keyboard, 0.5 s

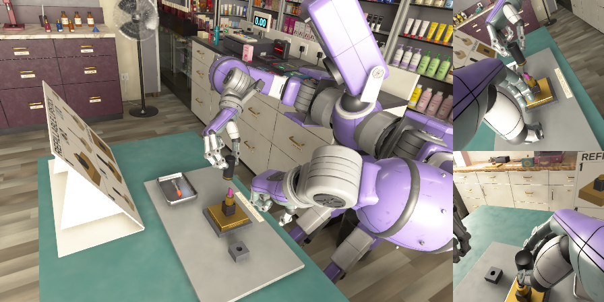R 36 388 587, 33 77 -54, -84 -3 -54, 18, tips 14 30 124, 24 63 125, 5 63 125, -10 43 56. L 125 407 444, 7 99 15, 60 8 -79, 36, tips 15 -21 124, 24 -72 125, 6 -72 125, -10 -40 66. Base. Camera 566, 4 52 85, 100 -8 0

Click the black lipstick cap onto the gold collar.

R> d7 f2 s15 x15 L> d42 f11 s50 i23 q41 l13
